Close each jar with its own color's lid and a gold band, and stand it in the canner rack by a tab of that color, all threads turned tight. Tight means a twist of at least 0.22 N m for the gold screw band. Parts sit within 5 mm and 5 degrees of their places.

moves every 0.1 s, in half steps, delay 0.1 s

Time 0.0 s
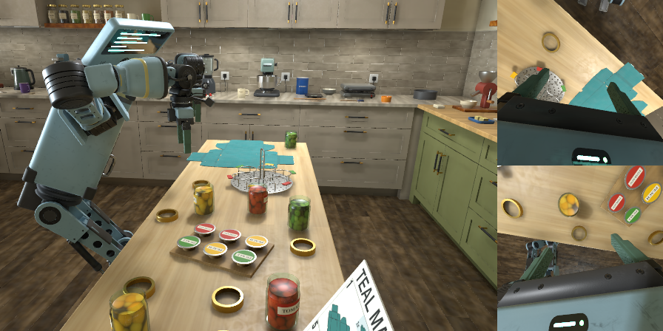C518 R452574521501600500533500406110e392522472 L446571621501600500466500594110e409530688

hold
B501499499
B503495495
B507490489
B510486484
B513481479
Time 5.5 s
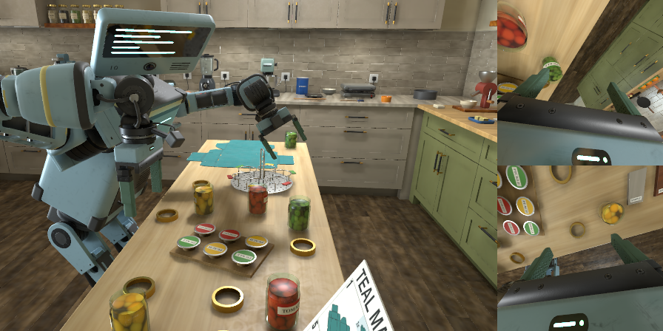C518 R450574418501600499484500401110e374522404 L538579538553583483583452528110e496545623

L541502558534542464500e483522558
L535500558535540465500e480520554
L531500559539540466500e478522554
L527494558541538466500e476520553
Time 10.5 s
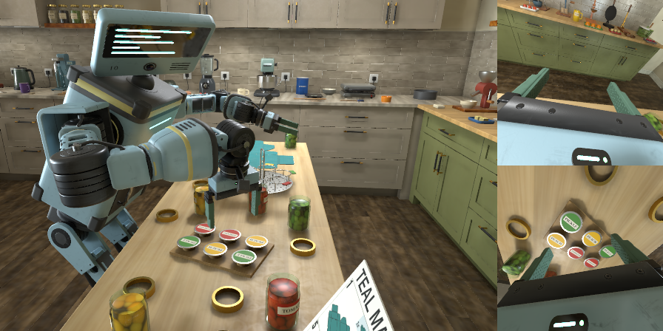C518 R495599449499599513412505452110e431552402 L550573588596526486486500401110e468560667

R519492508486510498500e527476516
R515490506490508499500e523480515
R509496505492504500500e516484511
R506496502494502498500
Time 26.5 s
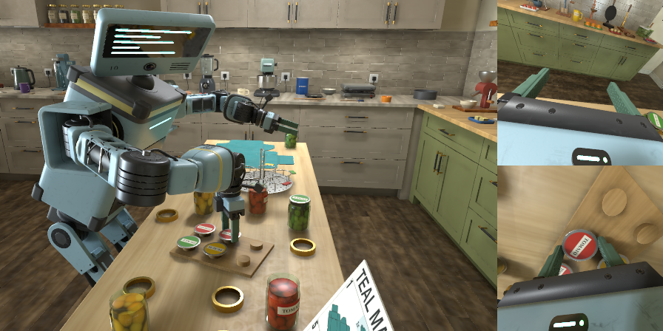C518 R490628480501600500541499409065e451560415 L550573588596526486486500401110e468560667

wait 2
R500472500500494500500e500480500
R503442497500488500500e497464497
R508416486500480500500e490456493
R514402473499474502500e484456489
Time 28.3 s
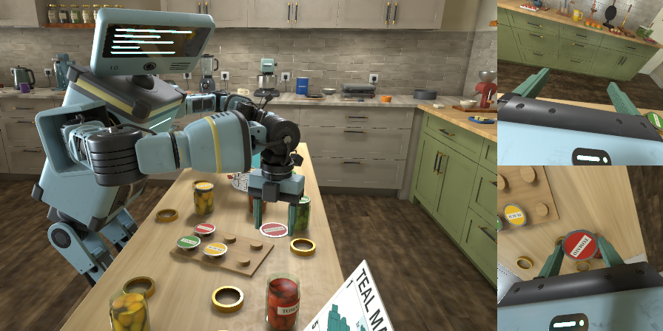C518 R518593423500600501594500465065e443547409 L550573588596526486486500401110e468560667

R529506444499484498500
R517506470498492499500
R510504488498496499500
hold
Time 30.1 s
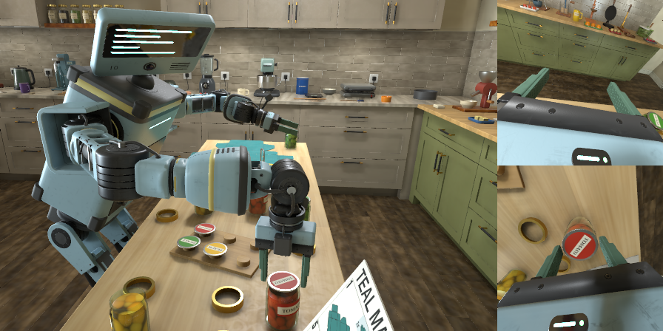C518 R521610403501600500597499475077e444554410 L550573588596526486486500401110e468560667

hold
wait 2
R495476503500496500500
R483456508500492500507
R456464522500482500500
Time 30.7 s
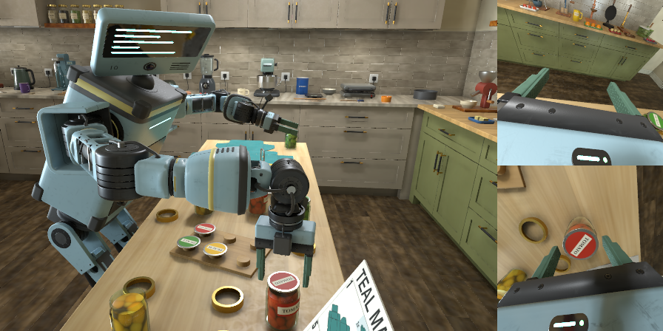C518 R521610403501600500597499476080e443554409 L550573588596526486486500401110e468560667

R427484537500472500500
R408494544500464500500e417496457
R403500546501462502500e419498464
R419516541501466502500e435504474
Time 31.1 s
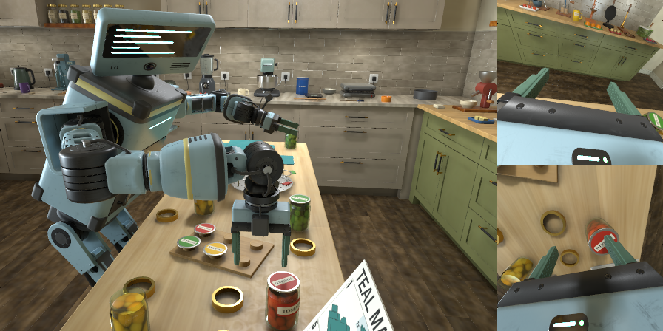C518 R507603410502600499600498496087e430552401 L550573588596526486486500401110e468560667

R441534529502472501500
R466560517502472501500
R483582509501472502500
R493568504500480500500
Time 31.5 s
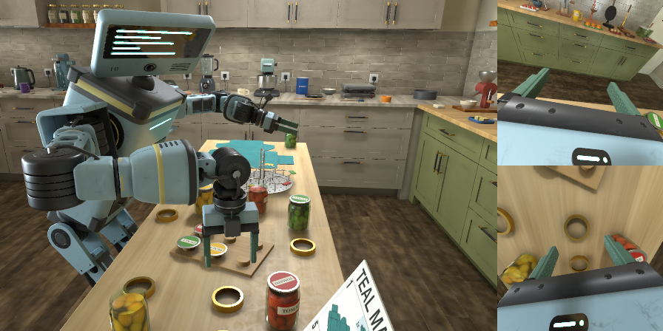C518 R493611417501600500598499519087e419554397 L550573588596526486486500401110e468560667

R498542501500490500500
R498520499
R500506500
hold
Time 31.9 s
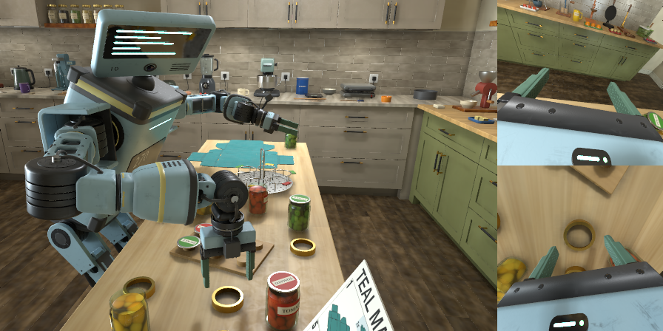C518 R492622417501600500596499529087e419558397 L550573588596526486486500401110e468560667

hold
hold
R500516500
R500536500
R498548501
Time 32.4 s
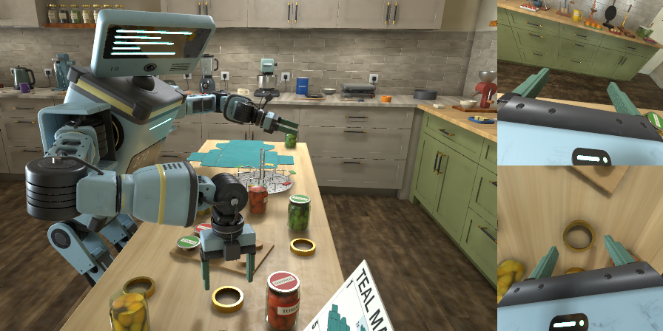C518 R492624417501600500596499529087e419558397 L550573588596526486486500401110e468560667

R498550501
R500540500
R500524500500500500471
R500510500
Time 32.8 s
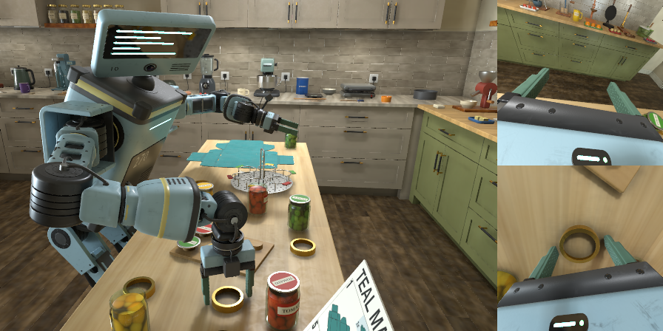C518 R492633417501600500596499529087e420561398 L550573588596526486486500401110e468560667

hold
hold
hold
hold
R500474500500494500500e496484499
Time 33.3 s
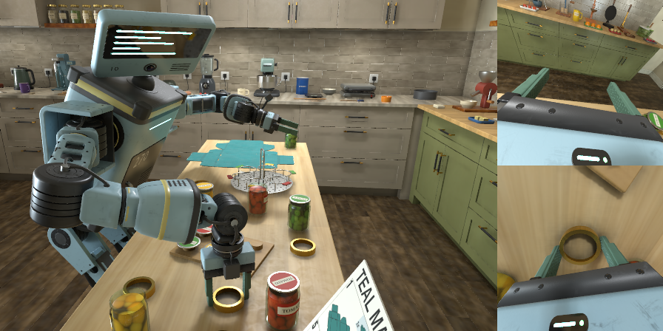C518 R492634417501600500596499529072e420562398 L550573588596526486486500401110e468560667

R502442499500484500500
R509414497500470500500
R517402492500460500500
R532398484500454500500
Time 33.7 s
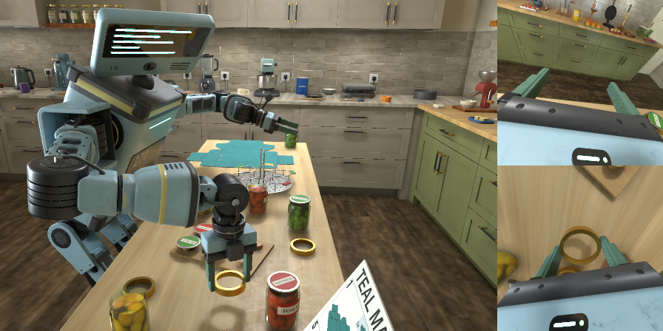C518 R493620417501600500590499544072e419558397 L550573588596526486486500401110e468560667

R549410475500452500500
R573440465500454500500e560474524
R588470457498454499500
R590490458498458499500
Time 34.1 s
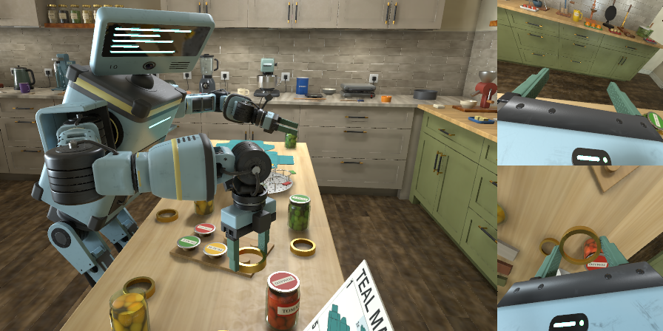C518 R506603411501600501569499573072e427552400 L550573588596526486486500401110e468559667

R576506462498466499500
R552508474498476499500
R528510483498488499500
R513508491
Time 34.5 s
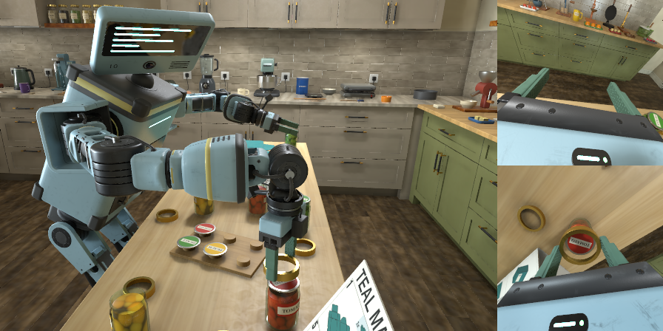C518 R520603404500600501550499586072e443552409 L550573588596526486486500401110e468559667

hold
hold
hold
hold
R498510499
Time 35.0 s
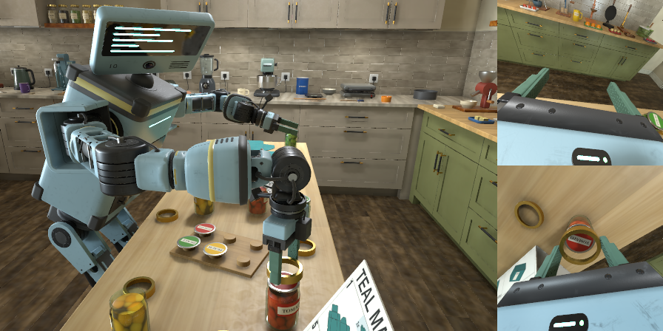C518 R521604403501600500550499587072e444552410 L550573588596526486486500401110e468559667

R498520499
R498522499
R500520500
R500516500
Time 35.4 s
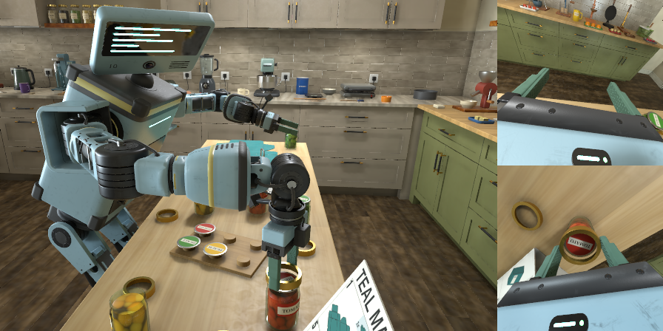C518 R521608403500600500550499587072e444554410 L550573588596526486486500401110e468559667

R500510500
R500506500
hold
hold
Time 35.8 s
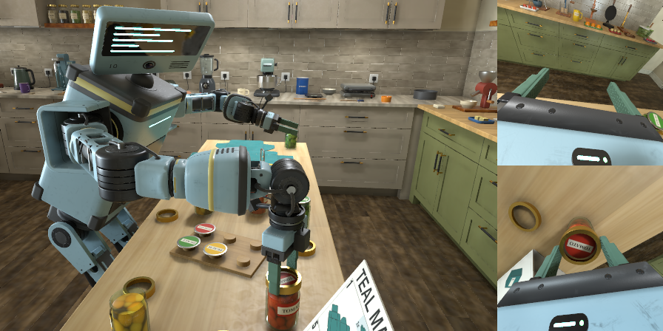C518 R521610403501600500550499587072e444555410 L550573588596526486486500401110e468559667

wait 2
R500504500
R500508500500504500500
R500508500500524500500
R500502500500550500500e496494499
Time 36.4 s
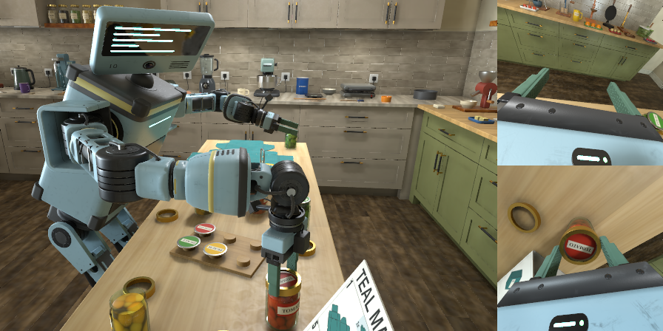C518 R521611403500600500553499585072e444555410 L550573588596526486486500401110e468559667

R500502500498580499500
R500502500500600500500
R501502498500608500500
R501502498500610500500e500496500
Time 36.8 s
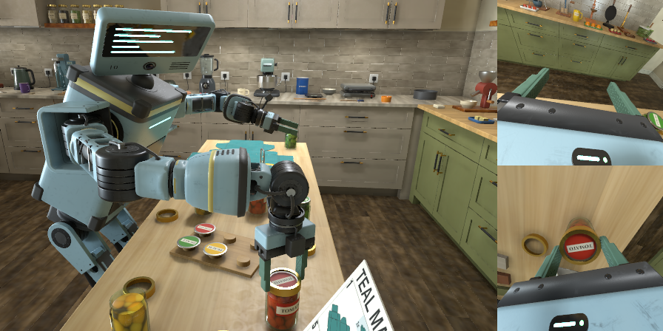C518 R521611403501600500593499537072e444555410 L550573588596526486486500401110e468560667

R500502500500610500500
R500502500500610500500
R502502501500610500500e499496502
R502502501500610500500
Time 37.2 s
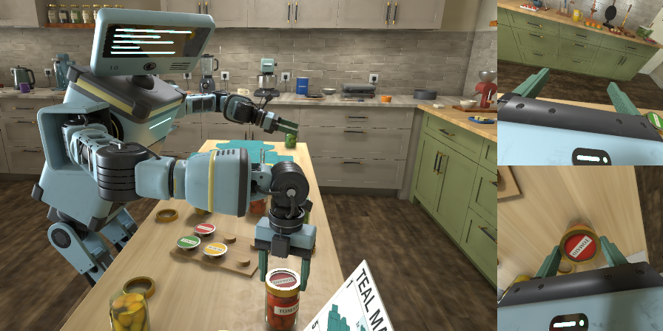C518 R521611403501600500590500456072e444555410 L550573588596526486486500401110e468560667

R502502501500610500500
R500502500501610498500
R501502498501610498500e501496498
R501502498500610500500
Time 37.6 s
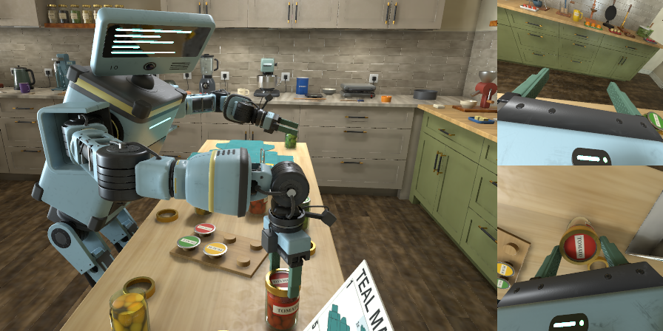C518 R521611403501600500527500404072e444555410 L550573588596526486486500401110e468560667

R500502500500610500500
R500502500500610500500
R500502500500610500500e500496500
R500502500500610500500
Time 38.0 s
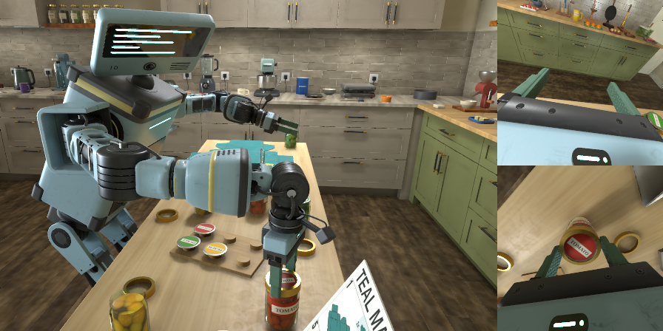C518 R521611403500600500447500415072e444555410 L550573588596526486486500401110e468560667

R501502498500610500500
R501502498501610498500e496494499
R500502500501610498500
R500502500500610500500
